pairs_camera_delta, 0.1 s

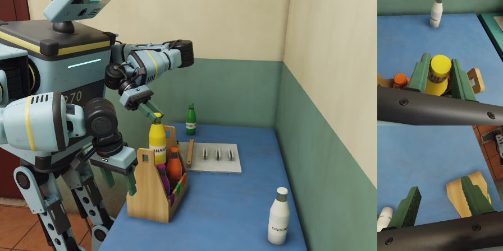R -172 155 844, 11 83 55, -88 -18 44, 60. L -106 -32 1106, 72 67 -21, -51 30 -81, 29. Base. Camera 697, 1 -94 -35

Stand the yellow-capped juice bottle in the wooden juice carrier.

R: position x=+0 y=+0 z=+0 | L: position x=-28 y=+26 z=+19 rotation rx=+0.1 ry=+0.0 rz=+0.1 grip=-29 | base forward=+0 left=+0 turn_left=+0.0
